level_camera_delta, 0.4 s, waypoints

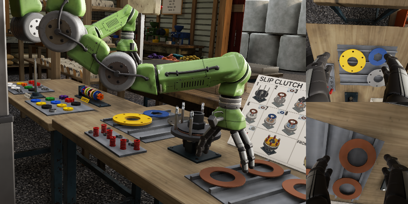R 222 354 900, 0 100 -1, -74 1 67, 126, tips 19 -74 147, 18 74 146, -18 74 146, -18 -74 146. L -113 214 1545, 0 100 0, 78 0 62, 126, tips 18 74 147, 18 -74 147, -18 -74 147, -18 74 147. Base. Camera 1250, 1 22 98, 100 -6 0

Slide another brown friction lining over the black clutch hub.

R501551504501500500500t500500500i500500500m500500500r500500500 L500500500
